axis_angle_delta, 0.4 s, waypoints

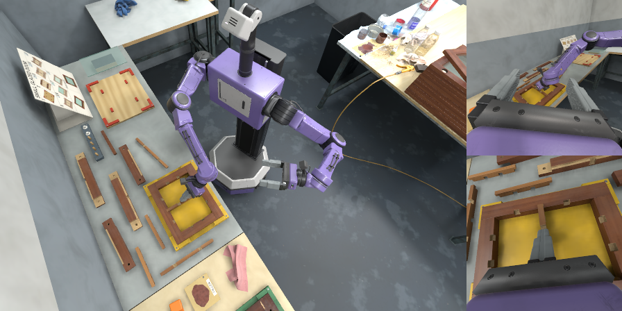R 623 85 59, 67 -23 -71, -32 -95 0, 0. L 392 348 344, 47 -88 -7, -85 -43 -30, 94. Base. Camera 766 453 1179, -38 -26 -89, -61 79 3

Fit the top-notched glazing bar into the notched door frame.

right position: 0.0 0.1 -2.2; rotation: -0.62 0.19 0.76 0.1
left position: 0.0 0.1 0.0
base: 0.0 0.0 0.0
